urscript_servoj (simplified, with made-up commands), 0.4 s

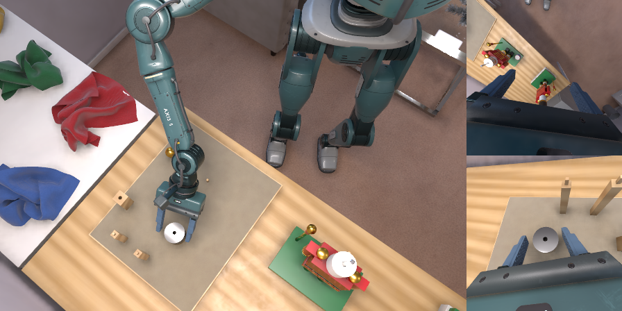R joints 60 58 -100 79 16 -30 -91, 566 -430 825, 69 -15 -71, -22 -98 0, 68. L joints 138 24 -125 65 -47 99 -150, 513 205 1315, 0 0 -100, 0 100 0, 110. Torso joints 478. Base. Camera 686 -264 1767, -34 -4 -94, -11 99 0
right: servoj([1.0453, 1.0192, -1.7506, 1.3814, 0.2777, -0.5162, -1.5840])
right: rq_move(98)
left: servoj([2.4121, 0.4224, -2.1898, 1.1339, -0.8195, 1.7323, -2.6107])
left: rq_move(0)
set_torso([0.478])
set_base([0.000, 0.000, 0.0000])

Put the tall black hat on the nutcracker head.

right: servoj([0.9933, 0.9736, -1.7307, 1.3063, 0.2241, -0.4853, -1.5388])
